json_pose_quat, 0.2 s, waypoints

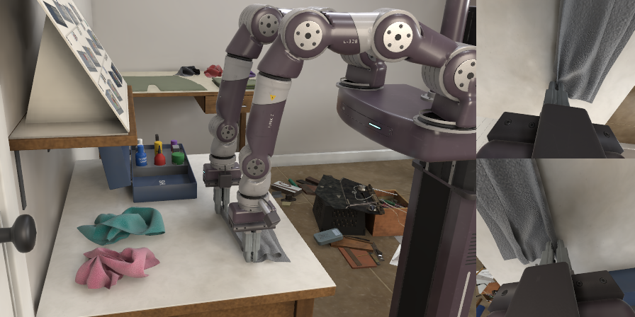R 460 -128 15, 1 0 -100, 100 0 1, 9. L 442 113 15, 0 0 -100, -100 -1 0, 4. Base. Camera 694 976 574, -23 -91 -35, -97 23 3
{"right": {"position": [0.460, -0.128, 0.015], "rotation": [0.001, 0.708, 0.706, 0.004], "gripper": 0.009}, "left": {"position": [0.442, 0.113, 0.015], "rotation": [0.001, 0.710, -0.704, 0.000], "gripper": 0.004}, "base": [0.000, 0.000, 0.000]}

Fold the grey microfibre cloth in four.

{"right": {"position": [0.460, -0.129, 0.012], "rotation": [0.002, 0.708, 0.706, 0.003], "gripper": 0.005}, "left": {"position": [0.442, 0.114, 0.012], "rotation": [-0.001, 0.710, -0.704, -0.001], "gripper": 0.006}}
